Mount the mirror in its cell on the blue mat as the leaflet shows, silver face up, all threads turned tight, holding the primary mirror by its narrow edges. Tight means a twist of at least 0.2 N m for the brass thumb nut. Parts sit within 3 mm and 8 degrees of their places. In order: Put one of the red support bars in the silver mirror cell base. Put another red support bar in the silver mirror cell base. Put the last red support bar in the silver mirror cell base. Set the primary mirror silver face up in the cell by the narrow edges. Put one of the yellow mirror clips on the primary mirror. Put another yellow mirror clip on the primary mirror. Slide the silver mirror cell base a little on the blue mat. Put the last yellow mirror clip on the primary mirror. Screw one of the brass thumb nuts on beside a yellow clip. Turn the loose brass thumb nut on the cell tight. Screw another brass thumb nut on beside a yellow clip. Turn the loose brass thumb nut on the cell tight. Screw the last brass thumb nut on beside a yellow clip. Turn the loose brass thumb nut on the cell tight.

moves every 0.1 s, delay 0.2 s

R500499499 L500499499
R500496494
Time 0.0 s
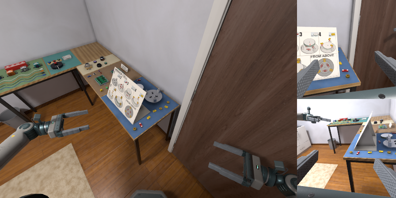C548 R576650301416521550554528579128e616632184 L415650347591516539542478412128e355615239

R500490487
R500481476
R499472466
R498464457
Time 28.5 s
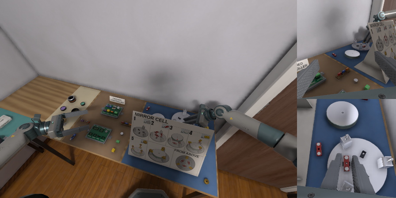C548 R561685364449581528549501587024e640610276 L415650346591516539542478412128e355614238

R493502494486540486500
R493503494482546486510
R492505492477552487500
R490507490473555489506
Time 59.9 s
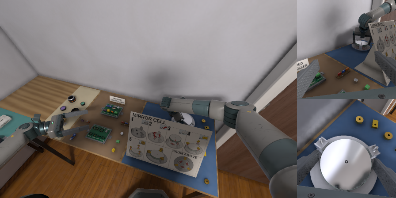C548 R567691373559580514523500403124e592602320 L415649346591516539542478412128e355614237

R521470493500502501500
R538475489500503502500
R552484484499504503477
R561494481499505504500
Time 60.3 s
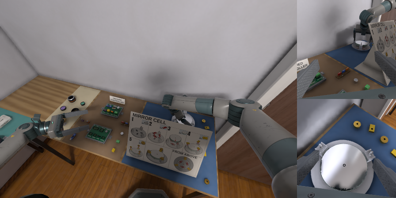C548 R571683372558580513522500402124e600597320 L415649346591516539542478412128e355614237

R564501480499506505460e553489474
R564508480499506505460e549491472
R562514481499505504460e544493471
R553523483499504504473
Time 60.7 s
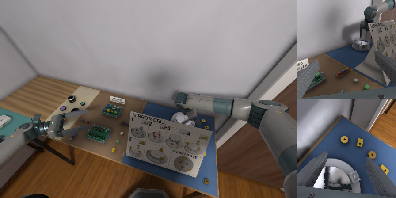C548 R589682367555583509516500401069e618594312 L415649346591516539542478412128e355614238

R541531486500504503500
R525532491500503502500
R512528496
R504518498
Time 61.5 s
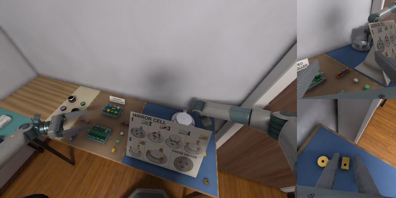C548 R608695361552586505510500401034e626598304 L415650346591516539542478412128e355614238

R500503500
R499506500500500501500
R498509500
R499509500
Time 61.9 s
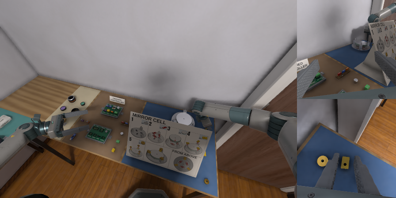C548 R607697362551586505510500401034e625598304 L415650346591516539542478412128e355614238

hold
R500503499500499500466
hold
hold
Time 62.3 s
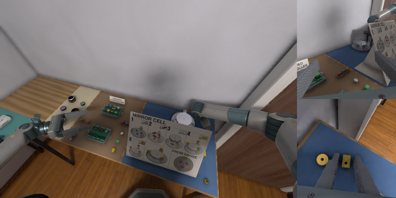C548 R607699362551586505511500401023e624599304 L415650346591516539542478412128e355614238

hold
R501498499
R501491499
R501481499500499500500
R500471499500490500500
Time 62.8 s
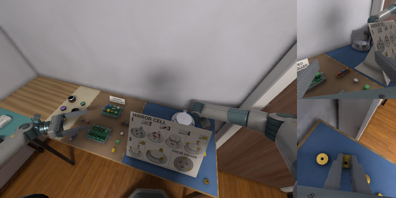C548 R607699361551586506511500401017e624599304 L415650346591516539542478412128e355614238

R500466499500480500500
R500465499500468500500e532471486
R498465499500462500500e535467483
R494468499500458500500
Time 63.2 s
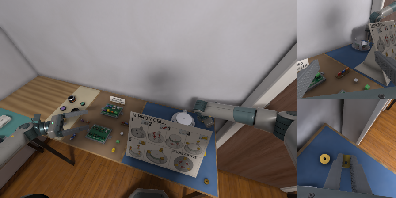C548 R607689362549586515529500404017e631593301 L415650346591516539542478412128e355614238

R490471499500456500500
R486476499500456500500
R484479499500456501500e527476476
R480484499500456501500e524478477
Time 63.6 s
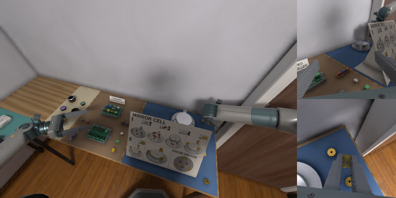C548 R604679362537586536571500429017e642583295 L415649346591516539542478412128e355614238

R478488499500456501500e521478479
R476492499501456501500e517481482
R475496500501456500500
R474498500500455500500
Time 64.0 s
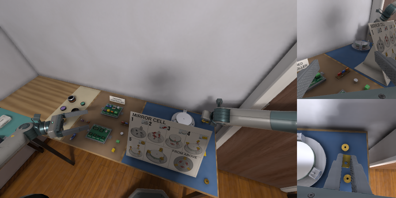C548 R597675362515586549596500472017e650576288 L415649346591516539542478412128e355614238

R473500500500455500500
R472502499500456501500e502481503
R470503499500456501500e498482509
R469504499500458501500e492485517
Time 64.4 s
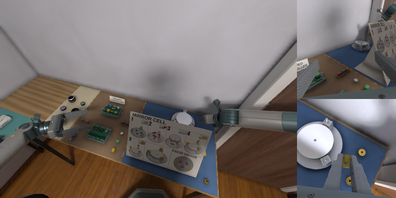C548 R588675362489586550598500522017e653571285 L415649346591516539542478412128e355614238

R469506500500462501500e489490520
R474509500501471500500
R480512500501480500500
R489509499501489500500
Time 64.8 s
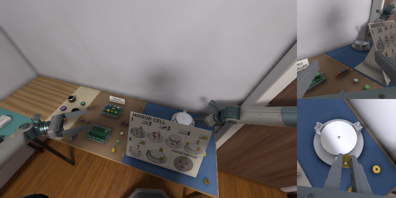C548 R578677362468586540579501561017e650567290 L415650346591516539542478412128e355614238

R495505499
hold
hold
hold
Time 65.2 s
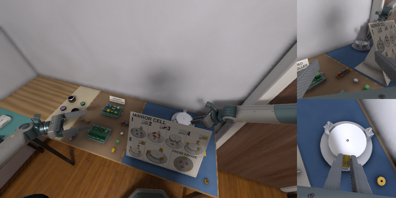C548 R575680362464585538573500568017e648567293 L415650346591516539542478412128e355614238

R500501499499500499500
R500503499
R500504499
R500505498
R500506498
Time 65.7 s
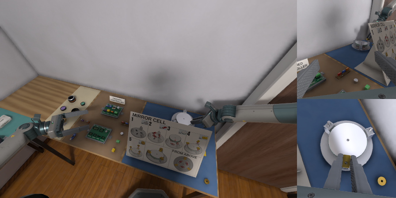C548 R575681362465586537573500568017e647567294 L415650346591516539542478412128e355614238

R500507499
R500508499
R500507499
R500507499
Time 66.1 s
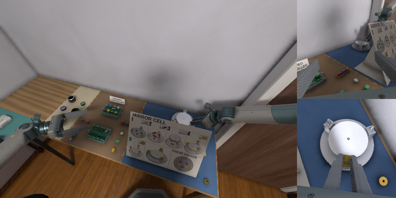C548 R575683362465586537573500568017e647569294 L415649346591516539542478412128e355614238

R500505499
hold
hold
R501500499
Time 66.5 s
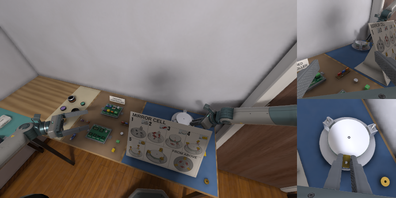C548 R575685362465586537573500568017e646570294 L415650346591516539542478412128e355614238

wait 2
R500500498503499495500
R500500498506500492500
R500501499506500492500
R501501499
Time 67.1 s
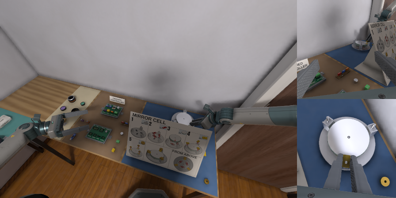C548 R575685362467587538573498569017e647573293 L415650346591516539542478412128e355614238

R500501499
R499501498
R499501498498500502500
R500501498497500504500
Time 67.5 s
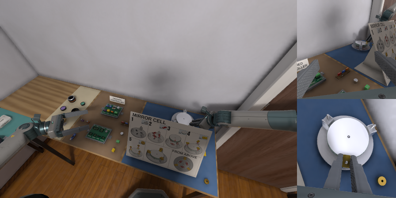C548 R575686362472586542573491568017e647576292 L415649346591516539542478412128e355614238

R500501499495500506500
R501501499495500506500
hold
hold
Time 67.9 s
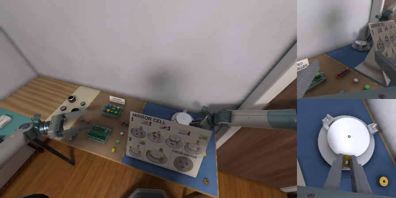C548 R575686362468586539573497568017e646573294 L415650346591516539542478412128e355614238

R501500499
hold
hold
R501500499500500500510
hold
